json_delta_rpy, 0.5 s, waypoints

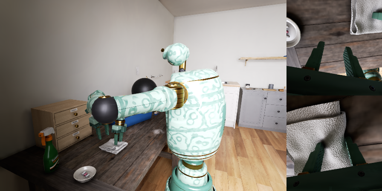R 477 99 20, 1 19 -98, -4 -98 -19, 43. L 441 287 161, 0 -15 -99, -28 -95 14, 39. Base. Camera -95 922 539, 42 -89 -19, -91 -42 0

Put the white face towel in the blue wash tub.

{"right": {"position": {"x": 0.2, "y": -0.6, "z": -2.4}, "rotation": {"roll": -0.4, "pitch": 0.2, "yaw": 0.0}, "grip": 0.32}, "left": {"position": {"x": -0.6, "y": 0.4, "z": 0.6}}, "base": {"forward": 0.2, "left": 0.0, "turn_left": 0.0}}
